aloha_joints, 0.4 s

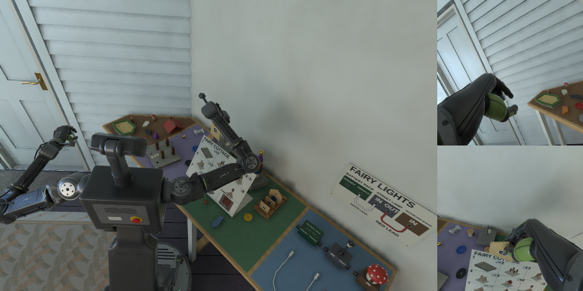R joints 102 66 -63 112 67 -111 95, 466 -359 1247, 28 19 -94, 56 -83 0, 0, tips 15 40 125, 24 54 126, 6 55 125, -10 42 56, -22 41 51. L joints -39 64 48 132 38 -40 56, 447 412 1126, 66 -13 -74, -74 -27 -62, 7, tips 15 -31 124, 15 -63 126, 6 -43 74, -10 -40 66, -22 -39 59. Torso joints 464. Base. Camera -571 -314 2102, 71 -5 -70, 1 -100 7
[-0.673, 1.114, 0.842, 2.306, 0.658, -0.694, 0.980, 0.08, 0.015, -0.031, 0.124, 0.015, -0.063, 0.126, 0.006, -0.043, 0.074, -0.010, -0.040, 0.066, -0.022, -0.039, 0.059, 1.785, 1.152, -1.102, 1.950, 1.167, -1.934, 1.658, 0.00, 0.015, 0.040, 0.125, 0.024, 0.054, 0.126, 0.006, 0.055, 0.125, -0.010, 0.042, 0.056, -0.022, 0.041, 0.051, 0.464, 0.000, 0.000, 0.000]

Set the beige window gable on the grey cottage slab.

[-0.673, 1.114, 0.842, 2.305, 0.659, -0.694, 0.980, 0.07, 0.015, -0.031, 0.124, 0.016, -0.064, 0.125, 0.006, -0.043, 0.074, -0.010, -0.040, 0.066, -0.021, -0.039, 0.059, 1.730, 0.929, -1.276, 1.937, 1.067, -1.873, 1.915, 0.00, 0.018, 0.063, 0.115, 0.021, 0.043, 0.121, 0.005, 0.046, 0.121, -0.011, 0.042, 0.056, -0.021, 0.041, 0.051, 0.463, 0.000, 0.000, 0.000]
